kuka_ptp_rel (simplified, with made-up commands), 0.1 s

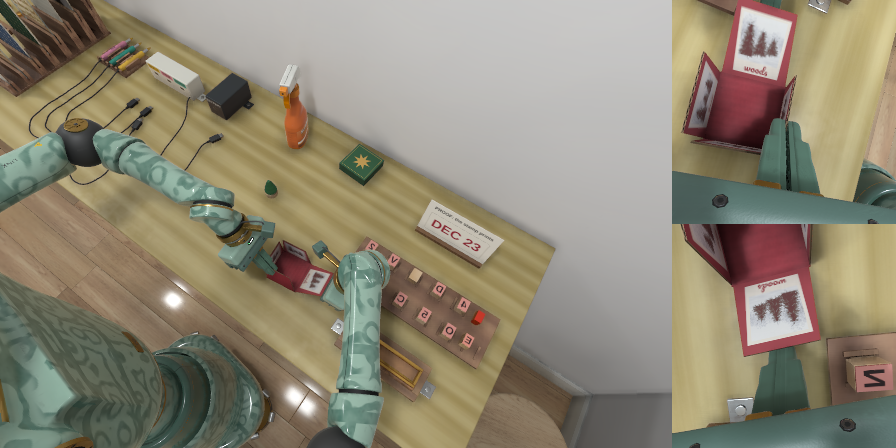R joints 69 42 -71 82 117 -96 141, 513 -217 924, -7 31 -95, 97 23 0, 0. L joints 81 14 -92 93 -120 65 -14, 446 -90 958, 6 -50 -86, -97 -24 7, 1. Torso joints 368. Base. Camera 337 -372 1734, 34 28 -90, 66 -75 1

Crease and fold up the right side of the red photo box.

R: PTP_REL {A1 -0.75, A2 -0.24, A3 1.05, A4 -0.51, A5 2.48, A6 0.74, A7 -1.35}
L: GRIP(2.7)
